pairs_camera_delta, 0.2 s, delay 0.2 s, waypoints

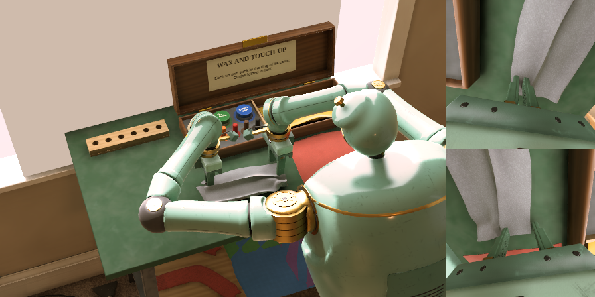R 156 47 1976, 1 71 70, -34 -66 67, 48. L -40 92 1945, 2 72 70, 33 65 -68, 9. Base. Camera 2272, -2 -70 -72

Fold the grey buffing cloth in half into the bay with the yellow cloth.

R: position x=+0 y=+7 z=+7 rotation rx=-0.5 ry=-0.1 rz=-0.4 grip=+1 | L: position x=-1 y=+0 z=+2 rotation rx=+0.1 ry=-0.2 rz=+0.1 grip=-4 | base forward=+0 left=+0 turn_left=+0.0
